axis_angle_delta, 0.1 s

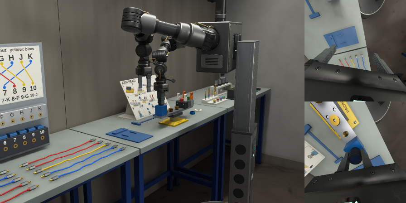R 399 56 171, 0 0 -100, -81 58 0, 33. L 390 300 302, 0 0 -100, -76 65 0, 110. Base. Camera -407 1847 613, 43 -88 -22, -90 -43 -1

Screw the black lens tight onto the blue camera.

right position: 0.0 0.1 -0.1; rotation: -0.01 0.00 -1.00 13.4; gripper: 0.0
left position: 0.0 0.0 0.0
base: 0.0 0.0 0.0
